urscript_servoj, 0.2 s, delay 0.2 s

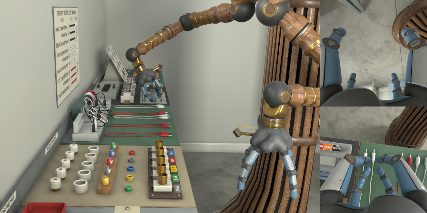R joints 62 82 -117 94 92 -91 -21, 505 -453 74, -49 -7 -87, 51 79 -35, 32, tips 0 -26 179, 26 0 179, 0 26 179, -25 0 179. L joints -25 -54 67 129 48 -97 96, 158 597 52, 0 0 -100, 45 -89 0, 195, tips 0 110 179, 110 0 179, 0 -110 179, -110 0 179. Torso joints 459. Base. Camera 550 1700 576, -3 -97 -25, -100 3 3
servoj([1.0874, 1.4323, -2.0341, 1.6340, 1.6102, -1.5896, -0.3586]) # right
rq_move(213) # right
set_thumb([0.000, -0.026, 0.179]) # right
set_index([0.026, 0.000, 0.179]) # right
set_middle([0.000, 0.026, 0.179]) # right
set_ring([-0.025, 0.000, 0.179]) # right
servoj([-0.4395, -0.9368, 1.1620, 2.2599, 0.8442, -1.6972, 1.6822]) # left
rq_move(0) # left
set_thumb([0.000, 0.110, 0.179]) # left
set_index([0.110, 0.000, 0.179]) # left
set_middle([0.000, -0.110, 0.179]) # left
set_ring([-0.110, 0.000, 0.179]) # left
set_torso([0.459])
set_base([0.000, 0.000, 0.0000])

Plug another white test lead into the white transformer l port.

servoj([0.9920, 1.4009, -2.1089, 1.5278, 1.6627, -1.7057, -0.4371]) # right
set_ring([-0.026, 0.000, 0.179]) # right
servoj([-0.4385, -0.9371, 1.1619, 2.2605, 0.8444, -1.6970, 1.6817]) # left
set_base([0.000, 0.000, 0.0001])
